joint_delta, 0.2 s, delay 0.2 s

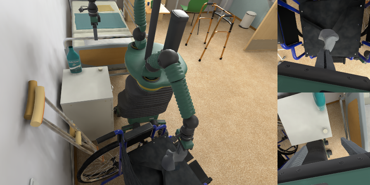R joints -1 0 0 103 0 76 1, 407 -191 1083, 0 0 -100, 0 -100 0, 110. L joints 78 43 -23 96 24 37 -113, 16 700 827, -3 14 -99, 0 -99 -14, 3. Torso joints 573. Base. Camera 419 992 1708, -23 -64 -73, -97 24 10

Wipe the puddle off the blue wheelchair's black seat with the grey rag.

L589654534385552454515503 B500500500
